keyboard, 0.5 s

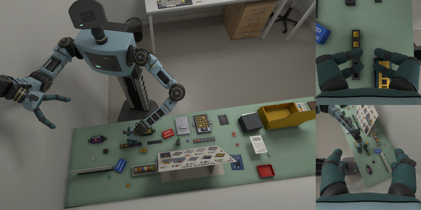R -475 655 310, 62 76 -16, -29 4 -96, 112, tips 19 -66 131, 19 66 131, -19 66 131, -19 -66 131. L -276 1178 340, -55 84 -5, -10 0 99, 19, tips 19 18 109, 19 -18 109, -19 -18 109, -19 18 109. Base. Camera 2055, -6 89 45, 100 6 0

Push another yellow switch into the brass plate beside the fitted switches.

R> a1 L> a37 f20 s31 l3
